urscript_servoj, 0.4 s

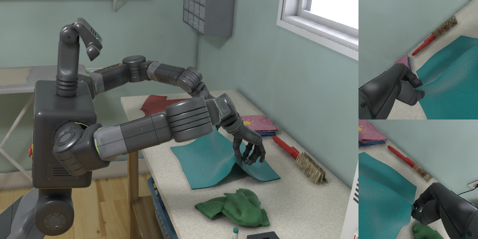R joints 127 31 -122 98 -103 56 -107, 588 -131 953, 2 0 -100, 100 -1 2, 3, tips 15 26 124, 21 44 123, 4 45 125, -12 47 122, -27 80 109. L joints 102 35 -86 100 60 -80 66, 578 117 953, 2 0 -100, -100 0 -2, 3, tips 14 -28 124, 20 -46 124, 4 -46 124, -13 -47 122, -27 -49 109. Torso joints 214. Base. Camera -1 -1268 1638, 27 87 -40, 96 -28 3
servoj([2.2238, 0.5422, -2.1225, 1.7129, -1.8062, 0.9852, -1.8630]) # right
rq_move(248) # right
set_thumb([0.015, 0.026, 0.124]) # right
set_index([0.021, 0.044, 0.123]) # right
set_middle([0.004, 0.045, 0.125]) # right
set_ring([-0.012, 0.047, 0.122]) # right
set_little([-0.027, 0.080, 0.109]) # right
servoj([1.7746, 0.6166, -1.4994, 1.7478, 1.0485, -1.3917, 1.1585]) # left
rq_move(248) # left
set_thumb([0.014, -0.028, 0.124]) # left
set_index([0.020, -0.046, 0.124]) # left
set_middle([0.004, -0.046, 0.124]) # left
set_ring([-0.013, -0.047, 0.122]) # left
set_little([-0.027, -0.049, 0.109]) # left
set_torso([0.214])
set_base([0.000, 0.000, 0.0000])

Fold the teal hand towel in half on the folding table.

servoj([2.2997, 0.5629, -2.0749, 1.7254, -1.7075, 1.0617, -1.9301]) # right
rq_move(255) # right
set_thumb([0.017, 0.044, 0.120]) # right
set_index([0.020, 0.038, 0.121]) # right
set_middle([0.004, 0.042, 0.123]) # right
set_ring([-0.012, 0.048, 0.122]) # right
set_little([-0.027, 0.079, 0.109]) # right
servoj([1.8394, 0.6161, -1.4456, 1.7394, 1.1377, -1.4701, 1.1149]) # left
rq_move(255) # left
set_thumb([0.016, -0.044, 0.119]) # left
set_index([0.020, -0.038, 0.121]) # left
set_middle([0.004, -0.042, 0.123]) # left
set_ring([-0.013, -0.048, 0.122]) # left
